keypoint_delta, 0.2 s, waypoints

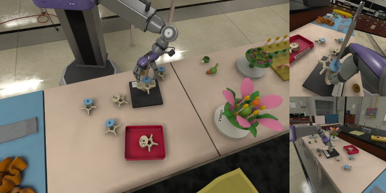R 42 645 489, 7 92 -39, -98 -1 -18, 66, tips 14 5 122, 24 87 123, 6 86 123, -8 30 71, -17 30 62. Base. Camera 1551, 5 86 51, 100 -6 0

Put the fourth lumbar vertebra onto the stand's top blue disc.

R500499501495500500504500501t501502500i500501500m500501500r499501503l500501503 B500500500
